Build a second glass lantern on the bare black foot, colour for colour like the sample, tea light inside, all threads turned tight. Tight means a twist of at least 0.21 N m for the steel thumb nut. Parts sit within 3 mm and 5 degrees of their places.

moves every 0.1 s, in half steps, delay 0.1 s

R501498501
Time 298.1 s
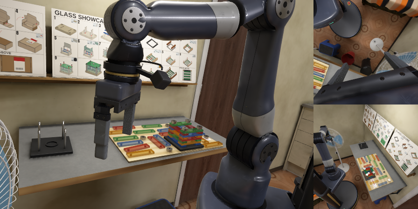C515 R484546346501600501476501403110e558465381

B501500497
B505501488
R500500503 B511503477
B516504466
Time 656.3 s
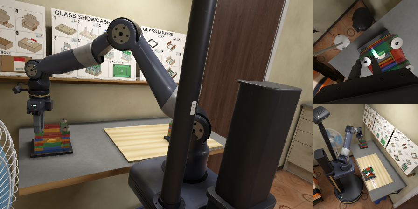C515 R398588436500600500481500598034e473490424

R501498501500500500500
R501498501500476500500
R503498500500432500500
R504498501501402501500
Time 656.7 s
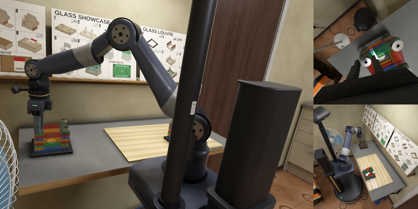C515 R398588436500600500467500594036e472490424

R503498500501392501500
R503498500500390500500
R503500500501390499500
R501500501501390501500
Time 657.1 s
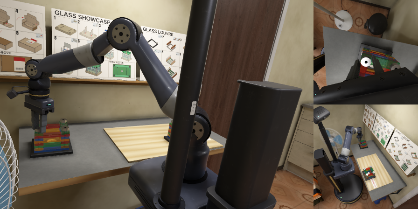C515 R398588436500600500405500531036e473490424

R501498499501392501500
R503496500500392500500
R503498500501392499500
R501500501500392500500
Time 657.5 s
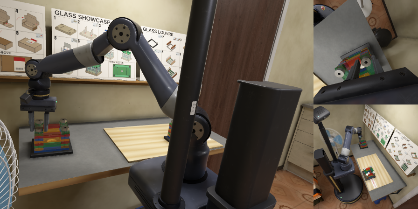C515 R398588436500600500413500450036e473490424

R501498499500392500500
R503498500501390501500
R503498500501390501500
R503498500501392499500
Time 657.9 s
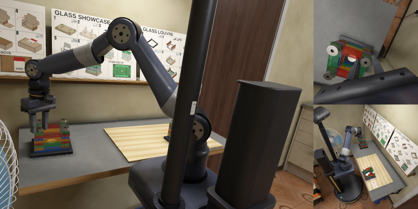C515 R398588436500600500479500402036e473489424

R501498501501392499500
R503498500501392501500
R503498500501392501500
R503498500500390500500
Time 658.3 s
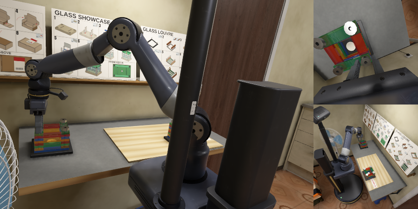C515 R398588436500600500557500418036e473489424

R500498500500390500500
R501498501501392501500
R503498500503392500500
R503498500503390500500
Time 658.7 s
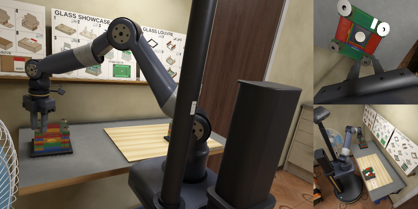C515 R398588436500600500599500487036e473490424

R503498500500392500500
R503498500500392500500
R503498500501392501500
R503498500501414501500
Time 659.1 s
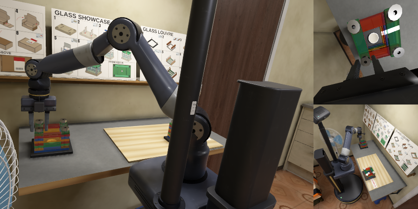C515 R398588436500600500577500564036e473489424

R503498500500460500500
hold
R501500501500500500500
R501498501500500500481
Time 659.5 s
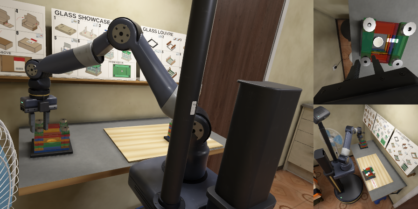C515 R398588436500600500564500577036e473489424

hold
hold
R503500500
R503500500500526500500
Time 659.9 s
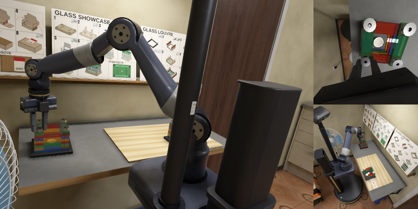C515 R398588436500600500564500577026e473490424

R503500500500570500500
R503500500500598500500
R503500500500608500500
R503500500499610501500
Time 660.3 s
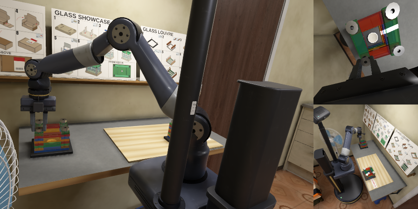C515 R398588436500600500597500522026e473490424

R503500500499610501500
R503500500499608501500
R503500500499608501500
R503500500499608501500
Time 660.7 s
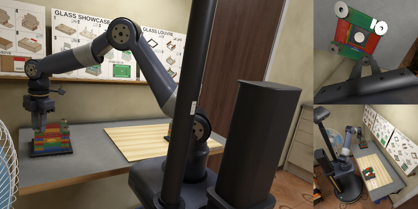C515 R398588436500600501582500443026e473490424

R503500500499610501500
R503500500499610501500
R503500500499610501500
R503500500499610501500
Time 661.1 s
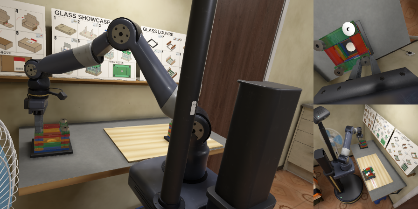C515 R398588436500600500513500401026e473490424

R503500500499608501500
R503500500499608501500
R503500500497608500500
R503500500497608500500
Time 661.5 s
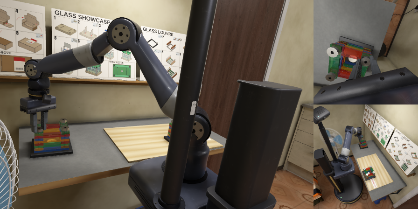C515 R398588436500600501444501417026e473490424

R503500500499610501500
R503500500499610501500
R503500500499610501500
R503500500499608501500
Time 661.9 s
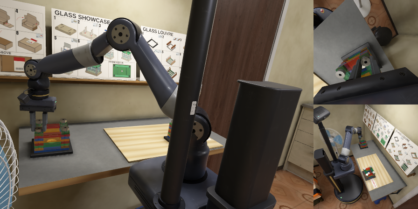C515 R398588436501600501401501485026e472490424

R503500500499610501500
R503500500499610501500
R503500500499610501500
R503500500499608501500
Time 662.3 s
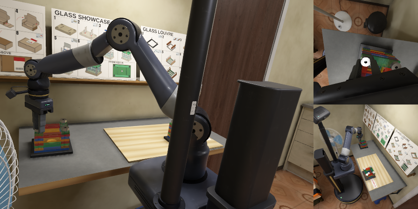C515 R398588436501600500429501571026e472490424

R503500500499610501500
R503500500500586503500
R503500500500540503500
hold
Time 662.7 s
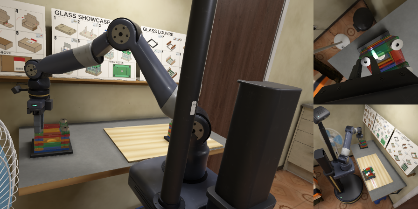C515 R398588436500600500480500598026e472490424

R503500500500500500500
hold
hold
R503500500500500500510
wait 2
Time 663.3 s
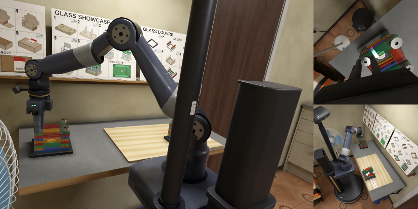C515 R398588436500600500482500598031e473490424

R503496500
R503496500500474500500
R501498499500430500500
R500498500501400501500
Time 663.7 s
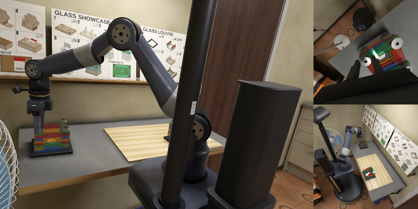C515 R398588436500600500467500594036e473490424

R501498501501392501500
R503498500500392500500
R503498500500392500500
R503498500500392500500
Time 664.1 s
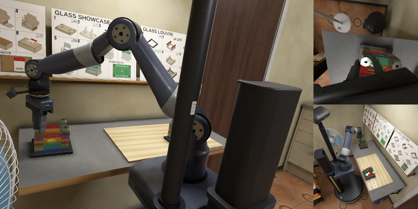C515 R398588436500600500413500549036e473490424

R503498500501392501500
R501498501501392501500
R501498501501390499500
R503498500501390499500
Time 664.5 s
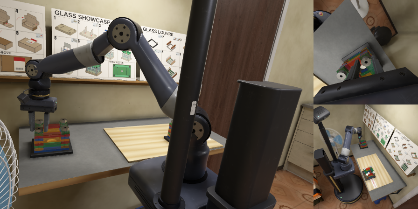C515 R398588436500600500409500460036e473490424

R501498499500392500500
R503498500501392501500
R503498500501392501500
R503498500500390500500
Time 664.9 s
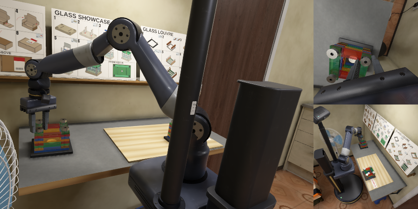C515 R398588436500600500468500405036e473489424

R501498501501390499500
R501498501503390500500
R501498499501390501500
R504498498500392500500
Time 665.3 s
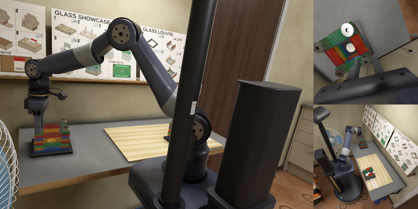C515 R398588436500600500549500413036e473490424

R503498500500392500500
R501498501500390500500
R503500500503392500500
R503500500503392500500
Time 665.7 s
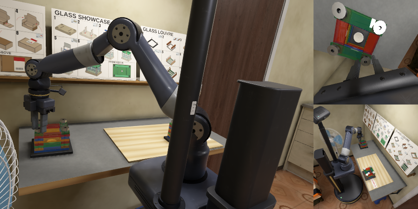C515 R398588436500600500597500476036e473490424

R503498500500390500500
R501498501500392500500
R503498500501392501500
R501498499501416501500
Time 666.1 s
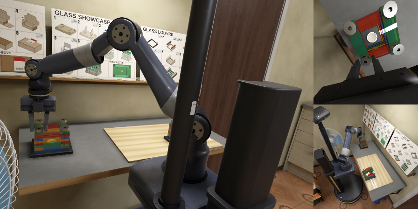C515 R398588436500600500588500547036e473490424

R503498500500458500500
R503498500
hold
R503498500500502500481
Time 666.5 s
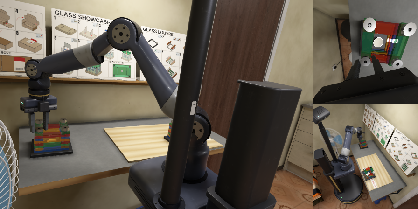C515 R398588436500600500564500577036e473490424

hold
hold
hold
R501498501500524500500
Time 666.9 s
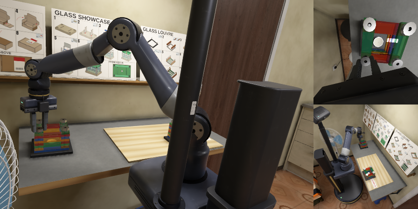C515 R398588436500600500564500577026e473490424

R501498501500568500500
R501498501499598501500
R501500501499608501500
R501500501499610501500
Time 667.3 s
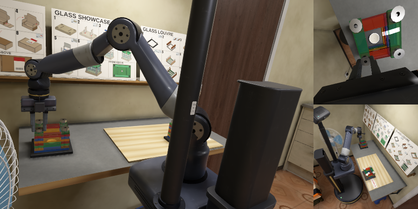C515 R398588436500600500591500542026e473490424

R503500500499608501500
R504500501499608501500
R504500501499610501500
R504500501499610501500
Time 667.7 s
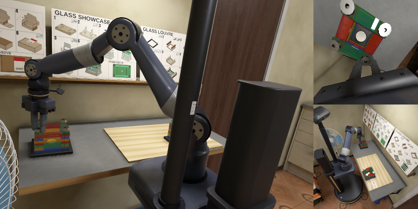C515 R398588436500600500588500452026e473490424

R504500501500608500500
R504498501499608499500
R504498501497610500500
R506500500497610500500
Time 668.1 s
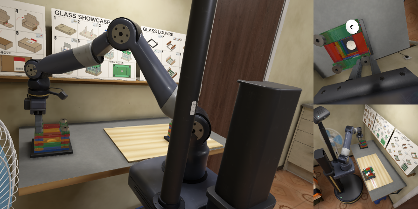C515 R398588436500600500534500406026e473490424

R506500500499608499500
R506500500499608499500
R506500500497610500500
R504500498497608500500
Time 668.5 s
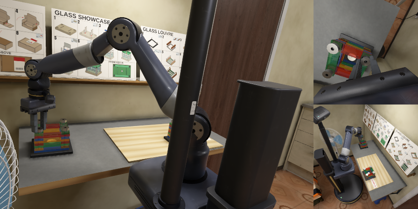C515 R398588436500600501444500417026e473490424

R504500498497610500500
R504500498497610500500
R504500498497608500500
R504498498499608501500
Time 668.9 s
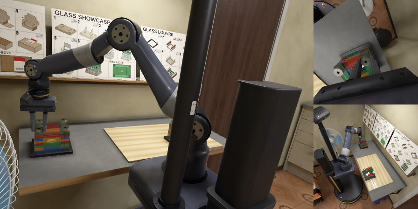C515 R398588436500600501403500475026e472490424

R504498498499610501500
R503498497499610501500
R503498497499610501500
R501498499497610503500
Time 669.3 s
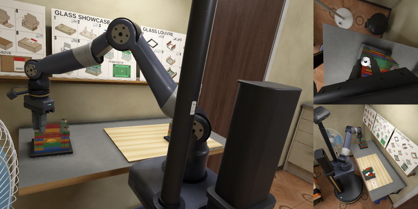C515 R398588436501600501423500563026e472490424

R501498499497608503500
R501498499499584501500
R501498499500540500500
hold
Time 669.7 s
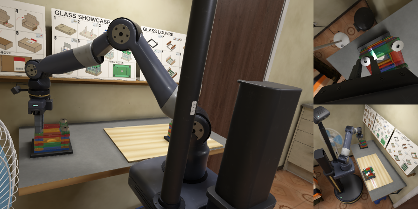C515 R398588436500600500480500598026e473490424

hold
R501498499500500500510
hold
hold
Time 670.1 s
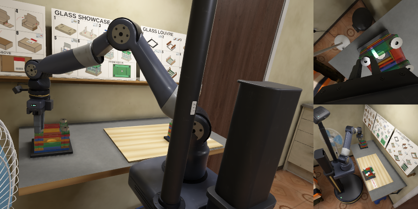C515 R398588436500600500481500598026e473490424

hold
R503498500500492500500
R503498500500454500500
R501498501500412500500
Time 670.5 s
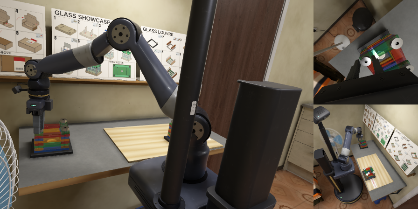C515 R398588436500600500479500598036e472490424

R501498501501396501500
R503498500501392501500
R503498500500392500500
R503498500500390500500
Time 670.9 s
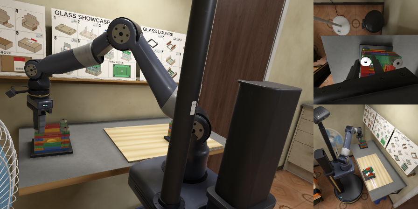C515 R398588436500600500419500558036e473490424

R503500500500390500500
R503498500500392500500
R501498501501392501500
R501498501501390501500
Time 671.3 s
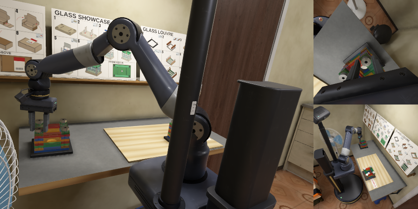C515 R398588436500600500405500470036e473489424

R503498500501392499500
R503498500501392499500
R503498500500392500500
R503498500501392501500
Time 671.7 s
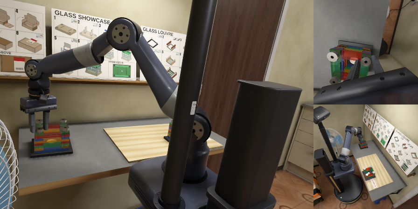C515 R398588436500600500459500409036e473490424

R503498500501392501500
R501498499501392499500
R500498500501390499500
R501500501500390500500
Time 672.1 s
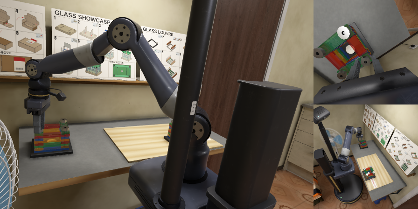C515 R398588436500600500538500408036e472490424

R503498500500392500500
R503498500501392501500
R503498500501392501500
R503498500500392500500
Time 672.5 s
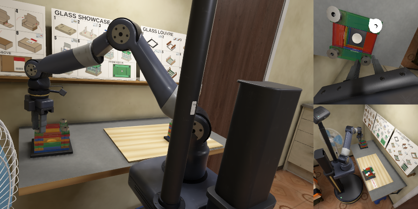C515 R398588436500600500594500466036e473490424

R503498500500390500500
R503498500501390501500
R503498500501392501500
R501498501501398501500
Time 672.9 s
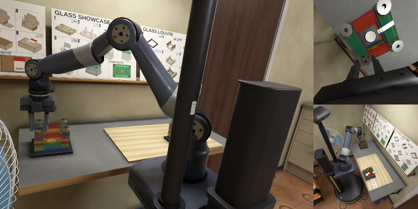C515 R398588436500600500588500547036e473489424

R501498501500436500500
hold
R501500499500498500500
R503500500500500500481
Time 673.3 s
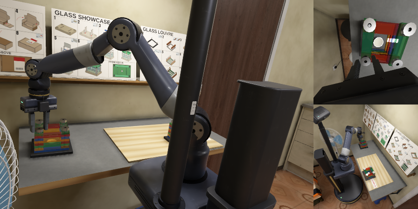C515 R398588436500600500564500577036e473490424

hold
R503498500
hold
R503498500501508501500
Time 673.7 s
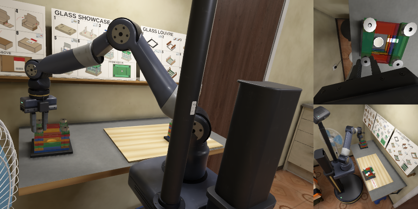C515 R398588436500600500564500577026e473490424

R503498500500546500500
R503498500500588500500
R503498500500606500500
R503498500500610500500
